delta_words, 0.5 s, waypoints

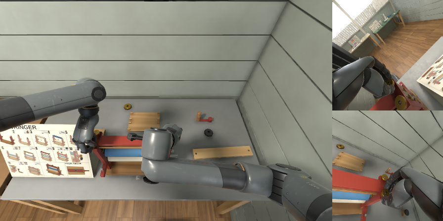R 8 560 297, 0 100 0, 44 0 90, 20, tips 15 27 124, 25 65 125, 6 62 126, -14 43 56. L -295 559 296, 0 100 1, 18 -1 98, 19, tips 18 -28 124, 25 -62 125, 6 -65 124, -14 -43 56. Base. Head 0 50. Camera 851, 0 77 64, 100 0 0

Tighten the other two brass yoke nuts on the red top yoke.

R left 2 up 1 near 2 ccw 40 open 18t502493500i500507500m500513498r500498508 L right 2 up 2 near 3 ccw 41 open 17t499507500i501489500m500493501r500502508 B500500500
